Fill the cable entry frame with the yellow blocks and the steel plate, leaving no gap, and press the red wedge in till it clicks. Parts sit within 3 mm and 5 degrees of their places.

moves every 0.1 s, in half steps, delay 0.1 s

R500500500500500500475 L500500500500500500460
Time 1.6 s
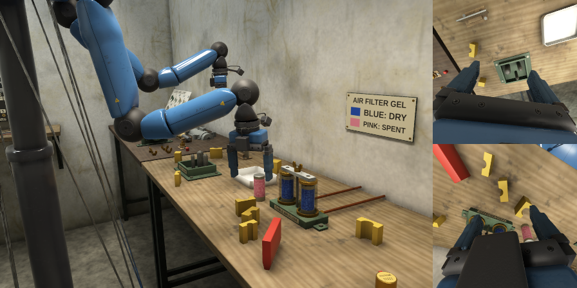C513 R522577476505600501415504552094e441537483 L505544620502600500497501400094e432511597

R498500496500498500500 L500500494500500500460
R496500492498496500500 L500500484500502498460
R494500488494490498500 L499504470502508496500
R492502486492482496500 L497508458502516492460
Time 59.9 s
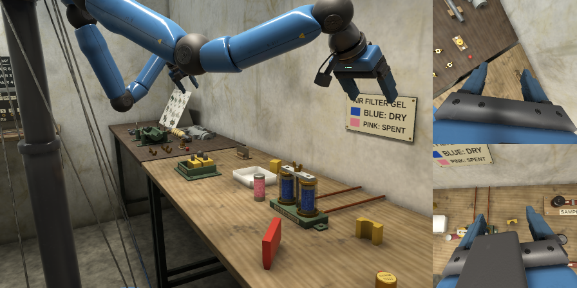C513 R590522448555575538556500417081e488493463 L467529681543582538589467469066e397533619

R500502500
hold
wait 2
R500504500 L500504500
R500512500e502512500 L500512500e500514500
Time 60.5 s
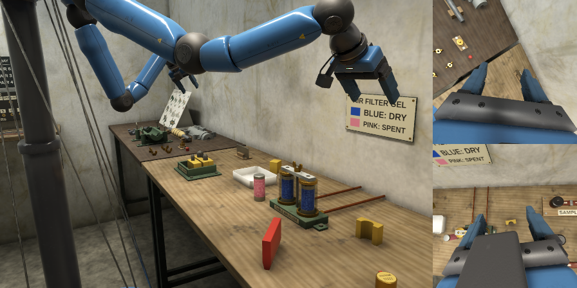C513 R590522448555575537556500417081e488492463 L467529681543582538590467470066e397533619

R500522500e502524500 L498522500e502526502
R500530502e500532500 L500530500e502534502
R500536500e500536500 L500538500e500536500
R500546500e500540500 L500546500e496542498
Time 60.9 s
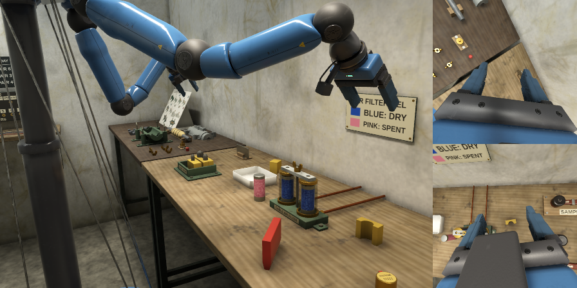C513 R591527448555575537556500417081e489497463 L467533681543582538589467470066e397537619

R500550500e500542500 L500550500e496544496
R500546500e500542500 L500546500e496542498
R498542500e500540500 L498542498e498540500
R498540500e500540500 L498538500e500540500
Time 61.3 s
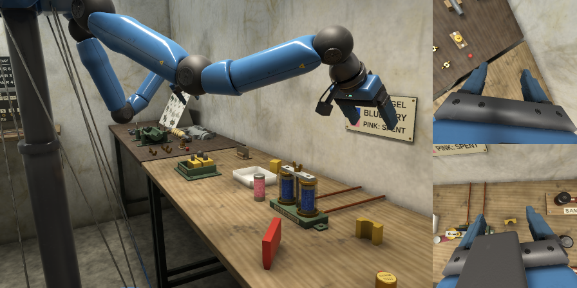C513 R591538448555575537556500417081e488506463 L467544681543582538589467470066e396547618

R498536500e500540500 L500536500e502540502
R500538500e500540500 L500538500e502540502
R500540500e500540500 L500542500e500540500
R500540500e500538500 L498540500e500540500
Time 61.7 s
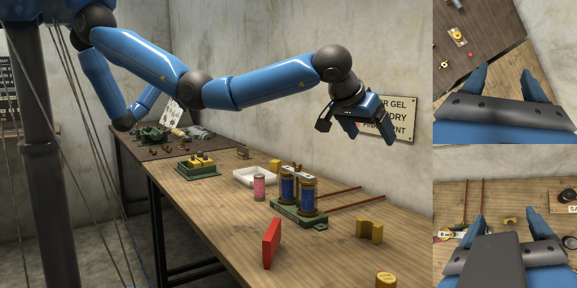C513 R591548448555575537556500417081e488517463 L467554681543582538589467470066e396558618

R500536500e500538500 L498536500e500540502
R500538500e500540500 L500538500e500540500
R498538500e500540500 L500540500e500540500
R498538500e500540500 L500538500e500540500
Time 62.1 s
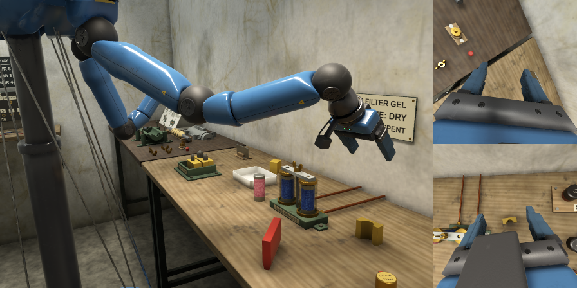C513 R591555448555575537556500417081e488524463 L467562681543582538589467469066e396564618

R500540500e500540500 L500538500e500540500
R500538500e500538500 L500538500e500540502
R500538500e500538500 L498540500e500540500
R500538500e500540500 L498540500e500540500
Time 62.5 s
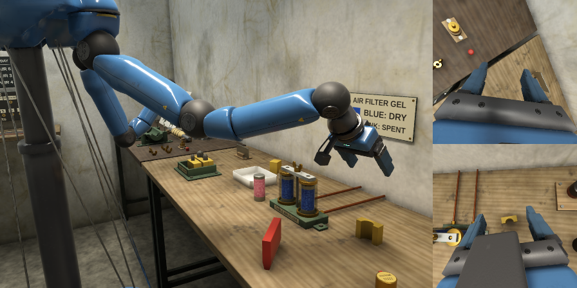C513 R591564448555575537556500417081e488533463 L467570681543582538589467470066e396573618

R500540500e500540500 L500538500e500540500
R498538500e500540500 L500536500e502538502
R498538500e500540500 L500538500e500540500
R500538500e500538500 L500538500e500540500
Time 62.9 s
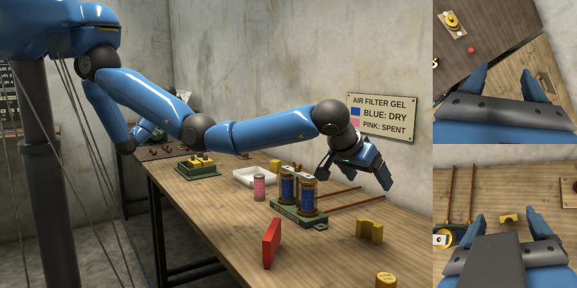C513 R591573448555575537556500417081e488541463 L467579681543582538590467470066e396582618

R500538500e500538500 L500540500e500540500
R500536500e500538500 L500538500e500540500
R500536500e500538500 L498536500e502540502
R500530500e502538500 L498530500e504538504
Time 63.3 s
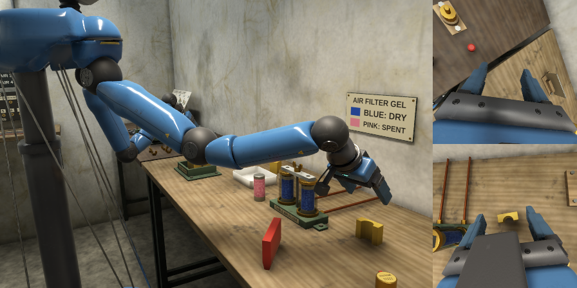C513 R591582448555575537556500417081e488550463 L467588681543582538590467470066e396591618

R498522500e502532500 L500522500e506532506
R500512500e500518500 L500512500e504518504
R500504500
hold
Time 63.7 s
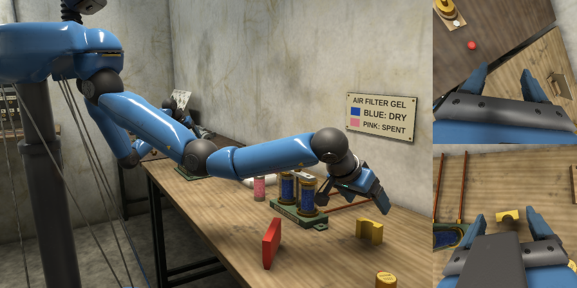C513 R591587448555575537556500417081e489557463 L467593681543582538590467470066e397597619

hold
hold
hold
R504512502
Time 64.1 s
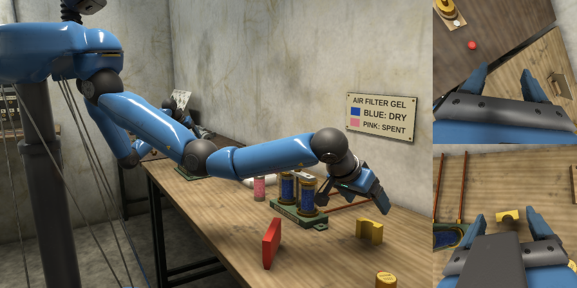C513 R591587448555575537556500417081e489557463 L467593681543582538589467470066e397597619

R506526504
R508536508
R510540508
R510536506
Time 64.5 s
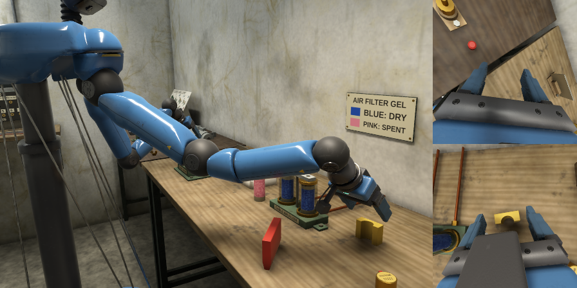C513 R592593449555575537556500417081e489557463 L467593681543582538590467470066e397597619

R508530504
R506522502500500500500
R504514502
L500500500
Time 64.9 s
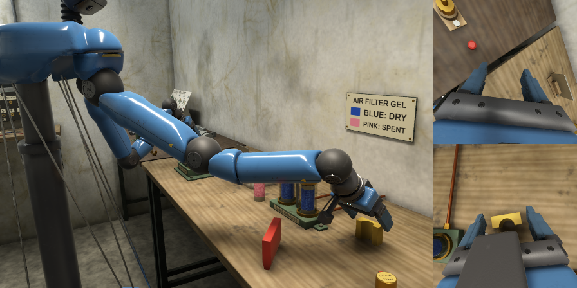C513 R594599450555575538556500417081e490555464 L467593681543582538590467470066e397597619

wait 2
R498500500500500500460
R500500500500500500460
R500500500500500500460
hold
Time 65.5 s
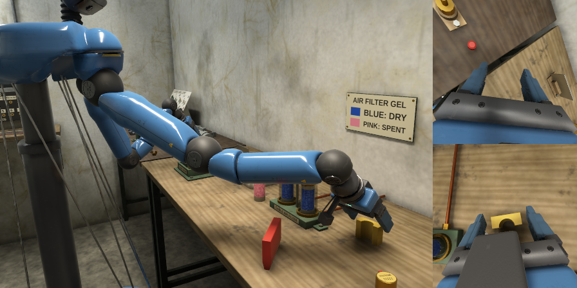C513 R594599450555575537556500417081e490555464 L467593681543582538590467470066e397597619

hold
R500500500500500500460
R500500500500500500490
R500500500500500500490
R500500500500500500490
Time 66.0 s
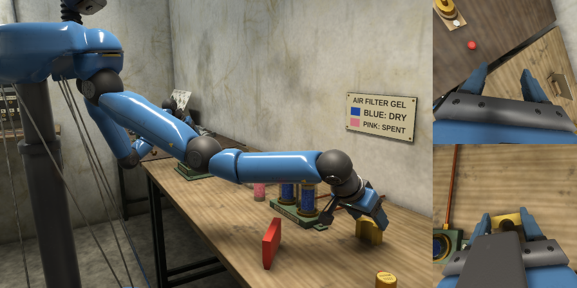C513 R594599450555575537557500418058e490555464 L467593681543582538590467470066e397597619

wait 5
R498490500
R500476500
R502456504
R502438514
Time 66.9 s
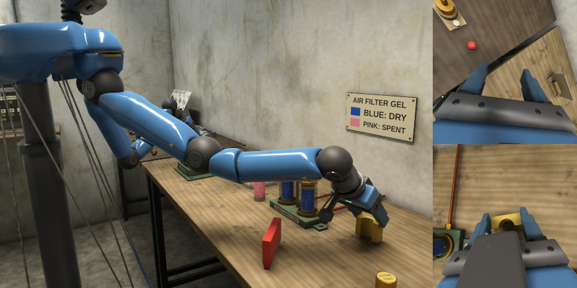C513 R594596450555575537556500417058e490555464 L467593681543582538590468470066e397597619

R501426534
R502422556502502500500
R498430574
R490440586500502500500
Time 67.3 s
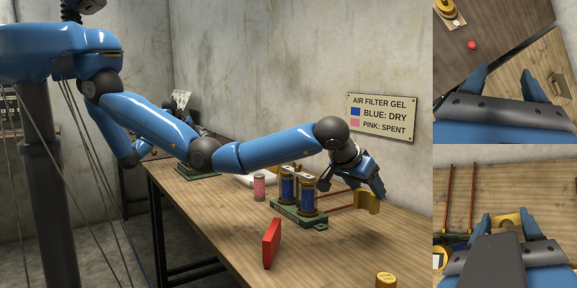C513 R595580459555575537555500417058e491556467 L467593681543582538590467470066e397597619

R483452592
R477460595500502500500
R471470597
R467476597502502502500
